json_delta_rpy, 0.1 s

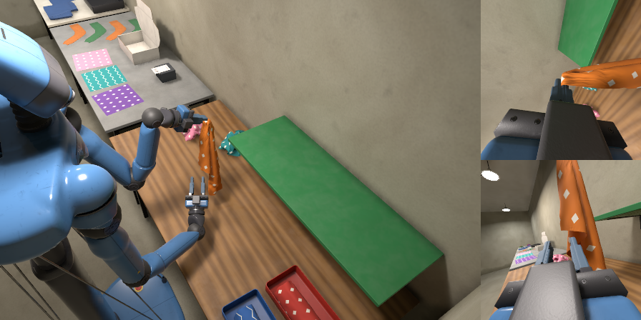R 480 83 228, 45 78 43, 87 -50 0, 36. L 556 146 492, 90 7 -43, -43 -3 -90, 2. Base. Camera 118 -825 1348, 38 59 -72, 85 -52 2

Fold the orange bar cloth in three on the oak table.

{"right": {"position": {"x": 1.6, "y": 2.1, "z": 0.1}}, "left": {"grip": 0.00}}
